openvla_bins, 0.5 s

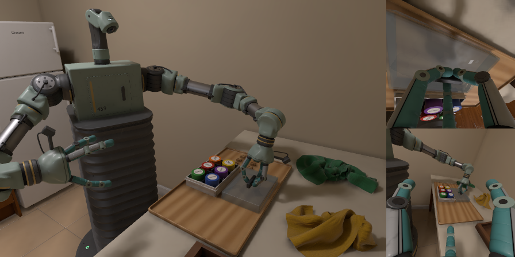R -250 74 675, 78 -17 61, 59 53 -61, 142, tips 0 -82 147, 71 41 147, -71 41 147. L 224 200 921, -22 95 23, 32 29 -90, 14, tips 0 13 145, 10 2 141, -13 -17 145. Base. Camera 1384, -1 -93 -37

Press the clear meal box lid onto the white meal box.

128 128 128 128 128 128 255 128 128 128 128 128 128 128 128 128 104 76 124 130 146 124 63 128 135 129 137 118 132 124 132 129 128 128 128
